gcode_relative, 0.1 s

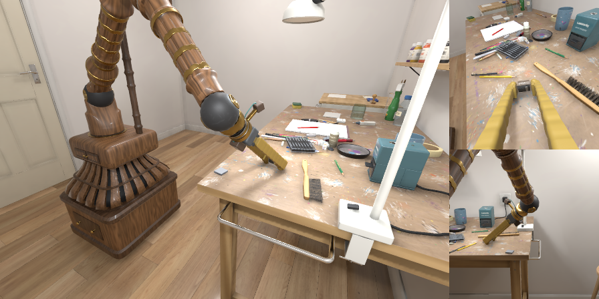R 82 1029 26, -70 29 -65, 38 92 0, 42. Camera 741 1179 352, -81 -43 -40, -47 88 0

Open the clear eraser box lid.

G91 G1 X0.0 Y0.0 Z0.0 A0.0 B0.0 C0.0 S51.2
